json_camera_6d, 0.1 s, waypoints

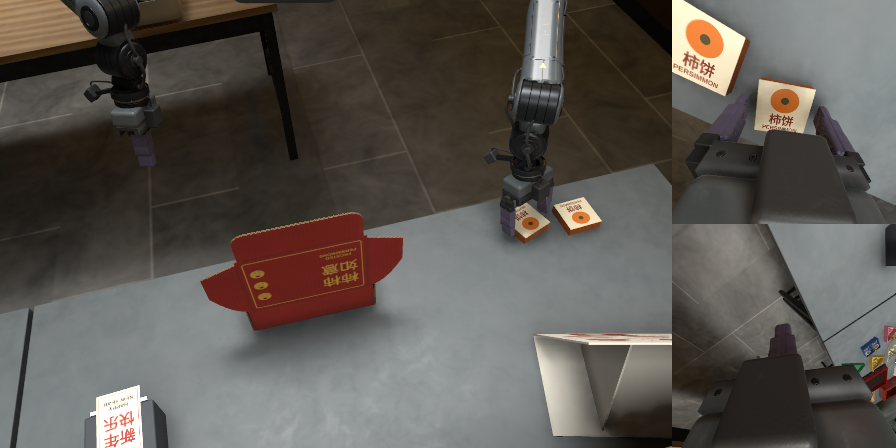R -378 -129 1132, 3 82 58, -14 57 -81, 0. L 415 -14 1235, 19 74 65, -83 47 -30, 94. Base. Camera 1861, -8 -63 -78
{"right": {"position": [-0.378, -0.129, 1.132], "rotation": [0.990, 0.057, -0.131, -0.140, 0.575, -0.806], "gripper": 0.000}, "left": {"position": [0.415, -0.014, 1.235], "rotation": [0.525, 0.481, -0.702, -0.830, 0.473, -0.296], "gripper": 0.094}, "base": [0.000, 0.000, 0.000]}

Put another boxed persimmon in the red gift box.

{"right": {"position": [-0.378, -0.128, 1.132], "rotation": [0.989, 0.060, -0.137, -0.147, 0.569, -0.809], "gripper": 0.000}, "left": {"position": [0.416, -0.007, 1.244], "rotation": [0.524, 0.478, -0.705, -0.830, 0.473, -0.296], "gripper": 0.064}, "base": [0.000, 0.001, -0.001]}
